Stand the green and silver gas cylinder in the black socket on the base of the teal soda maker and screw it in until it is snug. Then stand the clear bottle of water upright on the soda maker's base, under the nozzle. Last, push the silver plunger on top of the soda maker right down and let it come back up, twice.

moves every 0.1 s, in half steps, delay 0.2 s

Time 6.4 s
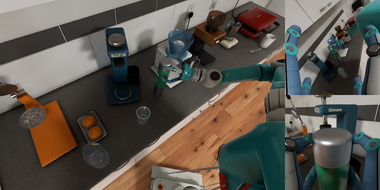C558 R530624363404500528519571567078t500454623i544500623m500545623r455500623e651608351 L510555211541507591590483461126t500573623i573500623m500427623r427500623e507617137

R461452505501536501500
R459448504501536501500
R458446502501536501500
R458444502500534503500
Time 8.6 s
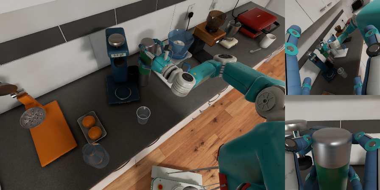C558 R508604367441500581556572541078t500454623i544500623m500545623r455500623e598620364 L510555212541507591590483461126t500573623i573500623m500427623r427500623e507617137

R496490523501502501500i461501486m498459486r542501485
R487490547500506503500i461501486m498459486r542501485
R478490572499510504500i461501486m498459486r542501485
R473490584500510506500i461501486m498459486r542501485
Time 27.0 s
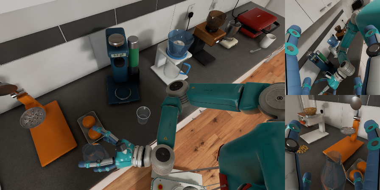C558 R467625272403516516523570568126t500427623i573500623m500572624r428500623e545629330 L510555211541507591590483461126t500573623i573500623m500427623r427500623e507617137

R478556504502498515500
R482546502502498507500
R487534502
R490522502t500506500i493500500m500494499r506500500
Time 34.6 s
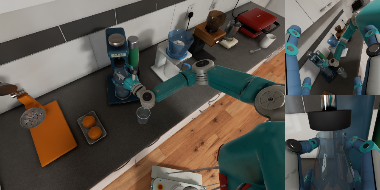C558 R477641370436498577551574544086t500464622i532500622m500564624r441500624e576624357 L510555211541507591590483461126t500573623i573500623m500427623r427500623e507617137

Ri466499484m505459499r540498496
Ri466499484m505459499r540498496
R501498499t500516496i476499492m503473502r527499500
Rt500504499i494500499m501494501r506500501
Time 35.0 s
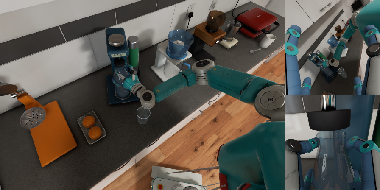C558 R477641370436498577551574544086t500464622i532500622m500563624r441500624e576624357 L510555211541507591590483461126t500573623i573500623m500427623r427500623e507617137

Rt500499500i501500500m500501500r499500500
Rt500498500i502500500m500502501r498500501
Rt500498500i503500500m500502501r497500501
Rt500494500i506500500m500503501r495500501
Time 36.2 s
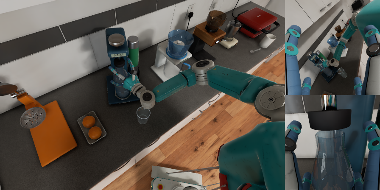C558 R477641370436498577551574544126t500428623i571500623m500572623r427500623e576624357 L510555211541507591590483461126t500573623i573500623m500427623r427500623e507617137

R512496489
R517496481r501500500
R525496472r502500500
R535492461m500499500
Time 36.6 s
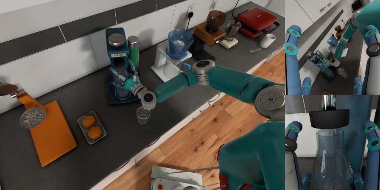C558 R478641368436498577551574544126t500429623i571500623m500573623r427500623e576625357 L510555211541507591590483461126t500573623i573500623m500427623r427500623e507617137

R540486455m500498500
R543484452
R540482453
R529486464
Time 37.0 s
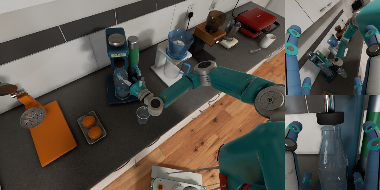C558 R486639359436499577551574544126t500429623i571500623m500571623r429500624e580626357 L510555211541507591590483461126t500573623i573500623m500427623r427500623e507617137

R519492479
hold
R504496498
hold
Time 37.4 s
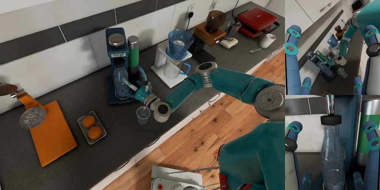C558 R491637353436498577551574544126t500429623i571500623m500570623r429500624e581628357 L510555211541507591590483461126t500573623i573500623m500427623r427500623e507617137

hold
Rt500502501i499500500m500499501r501500500
Rt500520507i490500504m500495503r510500504
Rt500547508i472500508m500470508r528500508
Rt500569499i453500507m500458508r541500507
Rt500578479i456500504m500450503r547500503
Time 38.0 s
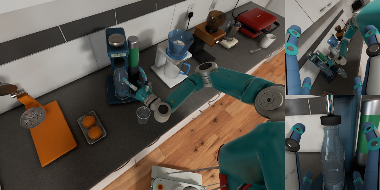C558 R491637353436498577551574544116t500439627i567500625m500568624r433500625e582628357 L510555211541507591590483461126t500573623i573500623m500427623r427500623e507617137

Rt500554478m500468501r533500500
Rt500528483i486500499m500482499
Rt500504497i498500500m500498500r504500500
Rt500499500i498500497m500493496r502500497
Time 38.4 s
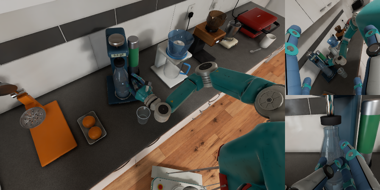C558 R491637353436498577551574544000t500518615i523500631m500524632r478500631e582628357 L510555211541507591590483461126t500573623i573500623m500427623r427500623e507617137

Rt500494503i495500486m500491484r504500486
Rt500487507i495500469m500491468r503500469
Rt500485508i501500466m500497465r497500466
Rt500487506i506500474m500498469r493500476
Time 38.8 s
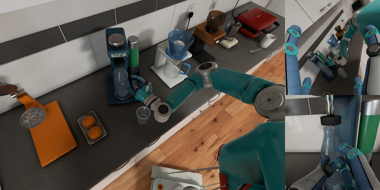C558 R491637353436498577551574544000t500517615i515500624m500521626r487500623e582628357 L510555211541507591590483461126t500573623i573500623m500427623r427500623e507617137

Rt500494502m500500482
Rt500496501m500503494r496500498
Ri502500498m500502498r498500497
R501494499497500500500m500501499
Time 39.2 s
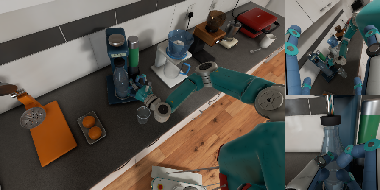C558 R491637353436498577551574544002t500503621i518500593m500518592r482500594e582628357 L510555211541507591590483461126t500573623i573500623m500427623r427500623e507617137

R503486500494498500500i501500499r499500497
R506472503489496501500
R513456504479492500500
R516442503472490499500
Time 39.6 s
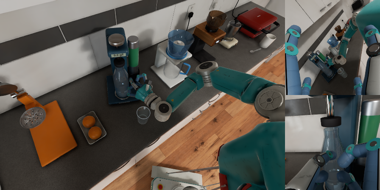C558 R492635353435501576551575542005t500501623i519500591m500519591r481500591e582627357 L510555211541507591590483461126t500573623i573500623m500427623r427500623e507617137

R516434503469490499500
R517432505467490500500
R517432505466490502500
R516432503466490499500
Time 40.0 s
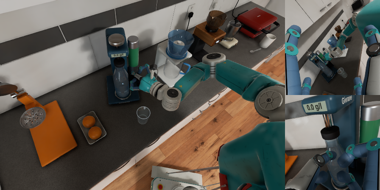C558 R494623354430517569548583529006t500501623i519500591m500519591r481500591e586619363 L510555211541507591590483461126t500573623i573500623m500427623r427500623e507617137

R512432505467492497500
R505434507467496497500
R495438509467504497500
R486440512467510495500
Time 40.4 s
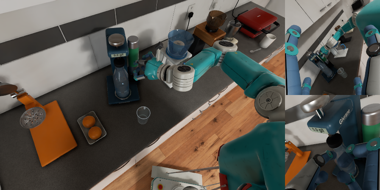C558 R497609355426533558547588510006t500501623i519500591m500519591r480500591e591607369 L510555211541507591590483461126t500573623i573500623m500427623r427500623e507617137

R482442514467512492500
R482442514468512493500
R481442515468512493500
R478446518471512493500
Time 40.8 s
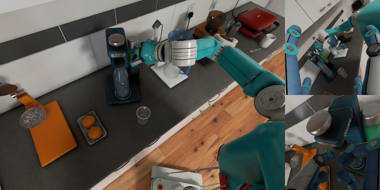C558 R494596357431550552550585484006t500501623i519500591m500519591r480500591e584600370 L510555211541507591590483461126t500573623i573500623m500427623r427500623e507617137

R471458523478508494500
R462472527487506496500
R454486534493504499500
R452498535
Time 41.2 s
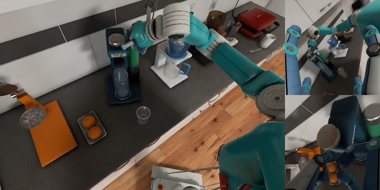C558 R489587361437562546552578465006t500501623i519500591m500519591r480500591e574594368 L510555211541507591590483461126t500573623i573500623m500427623r427500623e507617137

R463510529
R478516518
R492520509
R499520501
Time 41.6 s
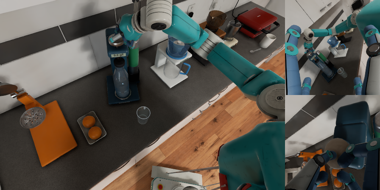C558 R479588368438564545552576462006t500501623i519500591m500519591r480500591e568593366 L510555211541507591590483461126t500573623i573500623m500427623r427500623e507617137

R501516499e506516500
R501512499e501512499
Re503508500
hold
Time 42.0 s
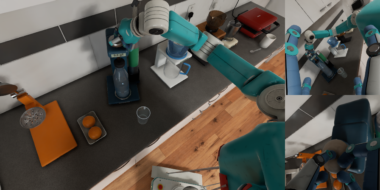C558 R478591369438564546551577462007t500499623i519500591m500519591r480500591e568596366 L510555211541507591590483461126t500573623i573500623m500427623r427500623e507617137

hold
Rt500501500
R501508499
R503514500
R503516500
R503518500
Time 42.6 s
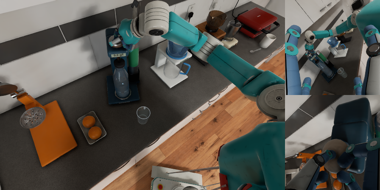C558 R478592369438564546551577462007t500499624i519500591m500519591r480500591e569596366 L510555211541507591590483461126t500573623i573500623m500427623r427500623e507617137

R503520500t500503498
R501522501t500504498
R500526503t500506497
R502528504t500508496
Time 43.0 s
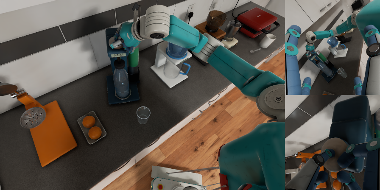C558 R479593368437563546551578463009t500497625i519500591m500519591r480500591e570598366 L510555211541507591590483461126t500573623i573500623m500427623r427500623e507617137

R500532506
R500534506
R497536506
R496536507t500512494
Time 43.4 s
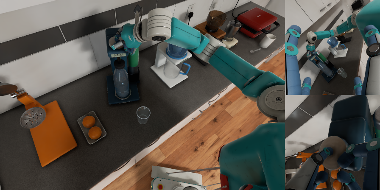C558 R479594368436562546549579463014t500492627i519500591m500519591r480500591e571598366 L511555210541507591590483461126t500573623i573500623m500427623r427500623e507617137

R496538507t500514493
R495538509t500516492
R495540509t500518491
Rt500519490
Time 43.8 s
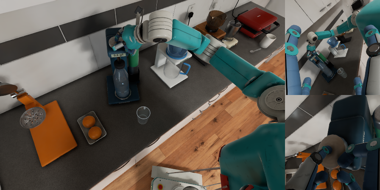C558 R480595367436561546549579464017t500489628i519500591m500519591r480500591e572599366 L511555210541507591590483461126t500573623i573500623m500427623r427500623e507617137

R493542510t500521489
Rt500522488
Rt500523487
Rt500524486
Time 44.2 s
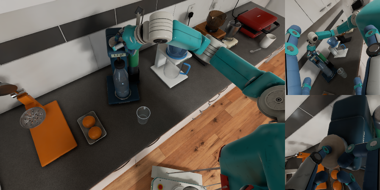C558 R480595367435560547548580464017t500489628i519500591m500519591r480500591e572599367 L511555210541507591590483461126t500573623i573500623m500427623r427500623e507617137

R495544509t500525485
Rt500526484
Rt500528483
Rt500529482
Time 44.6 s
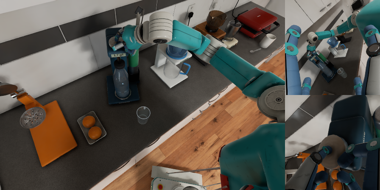C558 R480595368435560547548580464016t500490628i519500591m500519591r480500591e572599367 L511555210541507591590483461126t500573623i573500623m500427623r427500623e507617137

Rt500530481
R496544507t500530480
R495536509t500530479
R493526507t500530479
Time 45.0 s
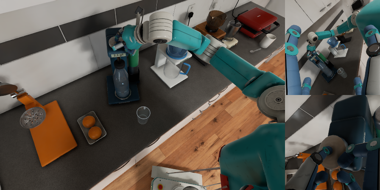C558 R480595368435560547548580464015t500491627i519500591m500519591r480500591e572599367 L511555210541507591590483461126t500573623i573500623m500427623r427500623e507617137

R493506507t500529479
R493486505t500528478
R497472503t500525479
R501464499t500517483
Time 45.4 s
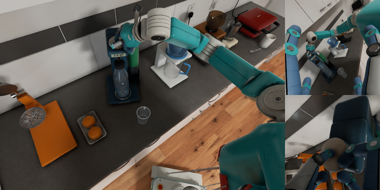C558 R478593369436561546549579463007t500499624i519500591m500519591r480500591e571597366 L510555211541507591590483461126t500573623i573500623m500427623r427500623e507617137

R504474498
Rt500502498
R501504501t500488511
R503520500t500485514
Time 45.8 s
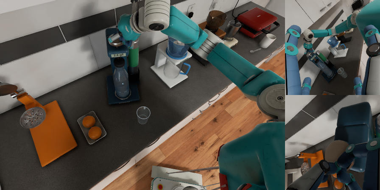C558 R478587369438564545552577462000t500523604i519500591m500520591r480500591e567593366 L510555211541507591590483461126t500573623i573500623m500427623r427500623e507617137

R504534498t500485513
R506542500t500489509
R506544500t500492506
R506548500t500491506e514528499
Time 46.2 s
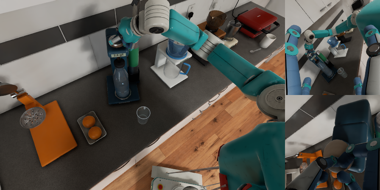C558 R478591369438564545551577462000t500510616i519500591m500520591r480500591e569595366 L510555211541507591590483461126t500573623i573500623m500427623r427500623e507617137

R500552503t500491505
R496554507t500495503
R492548509t500499500
Rt500505498
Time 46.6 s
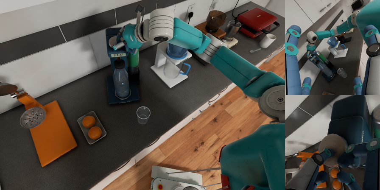C558 R481594367436561546549579463014t500493627i519500591m500520591r480500591e572598366 L512555210541507591590483461126t500573623i573500623m500427623r427500623e507617137

Rt500508497
Rt500511496
Rt500513496
Rt500514495
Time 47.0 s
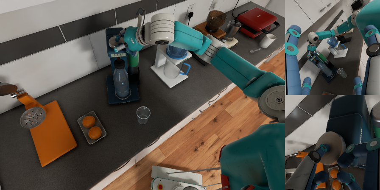C558 R481596367436561547549579464021t500485629i519500591m500520591r480500591e573599367 L511555210541507591590483461126t500573623i573500623m500427623r427500623e507617137

R489538512t500516494
Rt500517493
Rt500519492
R489534512t500520491
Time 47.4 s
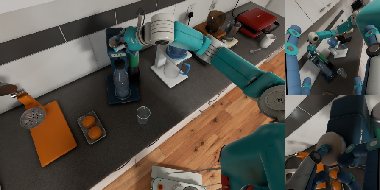C558 R481595367435560547548580464020t500486629i519500591m500520591r480500591e573599367 L511555210541507591590483461126t500573623i573500623m500427623r427500623e507617137

R486524512t500521490
R484508512t500522489
R484490512t500521489
R493474505t500520488
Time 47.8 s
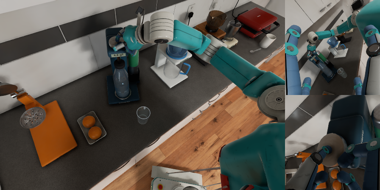C558 R480595367436561547549579464016t500491627i519500591m500520591r480500591e572599367 L511555210541507591590483461126t500573623i573500623m500427623r427500623e507617137

R507462495t500515490
R533466478t500513491
R556476464t500505496
R567486458506496500500t500491506e529500510
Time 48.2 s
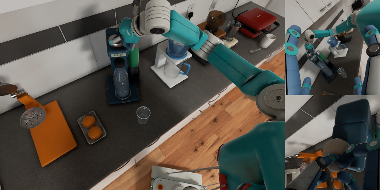C558 R479589368438564545551577462000t500509618i519500591m500520591r480500591e569594366 L510555211541507591590483461126t500573623i573500623m500427623r427500623e507617137

R568496454511494499500t500486509e539492514
R566502454518490498500t500487508e553472518
R562506459524484497500e556472515
R556508462527484500500
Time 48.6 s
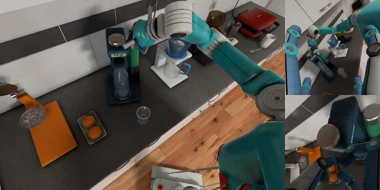C558 R492586359437562547552578467000t500508619i519500591m500520591r480500591e576592369 L510555211541507591590483461126t500573623i573500623m500427623r427500623e507617137

R552508463527484500500
R540504471520488499500
R526502483513492498500
R512500492507496498500
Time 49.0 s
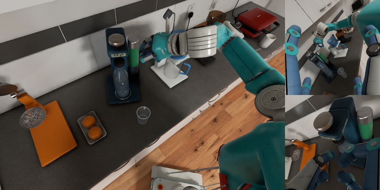C558 R504588350431552551555583490006t500501623i519500591m500520591r480500591e587588372 L510555211541507591590483461126t500573623i573500623m500427623r427500623e507617137

R506498497
hold
hold
Rt500499500
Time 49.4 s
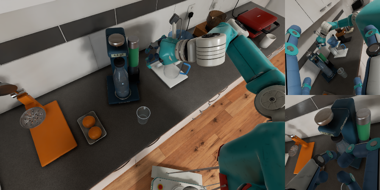C558 R507588348430550551557582497006t500501623i519500591m500520591r480500591e589586372 L510555211541507591590483461126t500573623i573500623m500427623r427500623e507617137

Rt500492504i502500507m500502507r498500507
Rt500470508i513500523m500513523r487500523
Rt500449506i535500532m500535532r465500532
Rt500438498i549500525m500548525r451500525
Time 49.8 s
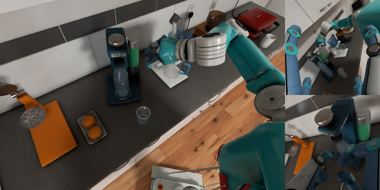C558 R507588348430550551557582497008t500499624i520500592m500520592r480500592e589586372 L510555211541507591590483461126t500573623i573500623m500427623r427500623e507617137

Rt500455493i539500511m500538511r461500511
Rt500473493i523500501m500522501r478500501
Ri509500498m500510498r491500498
Rt500496498
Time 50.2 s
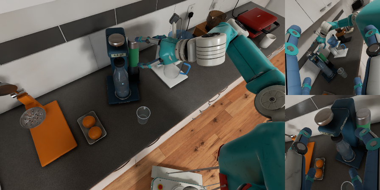C558 R507588348430550551557582497112t500438628i563500625m500563625r437500625e589586372 L510555211541507591590483461126t500573623i573500623m500427623r427500623e507617137

hold
hold
Rr499500500
hold
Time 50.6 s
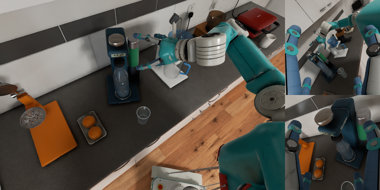C558 R507588348430550551557582497126t500427623i572500623m500572623r428500623e589586372 L510555211541507591590483461126t500573623i573500623m500427623r427500623e507617137

hold
hold
hold
hold
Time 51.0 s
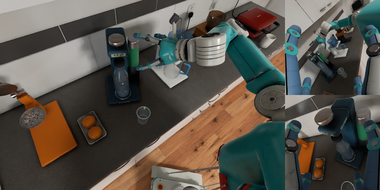C558 R507588348430550551557582497126t500427623i572500623m500572623r427500623e589586372 L510555211541507591590483461126t500573623i573500623m500427623r427500623e507617137

hold
hold
hold
hold
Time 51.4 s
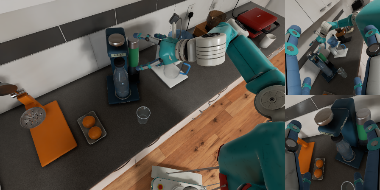C558 R507588348430550551557582497126t500427623i572500623m500572623r427500623e589586372 L510555211541507591590483461126t500573623i573500623m500427623r427500623e507617137

hold
hold
hold
hold
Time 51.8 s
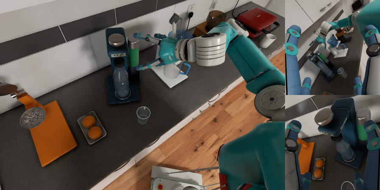C558 R507588348430550551557582497126t500427623i572500623m500572623r427500623e589586372 L510555211541507591590483461126t500573623i573500623m500427623r427500623e507617137

done
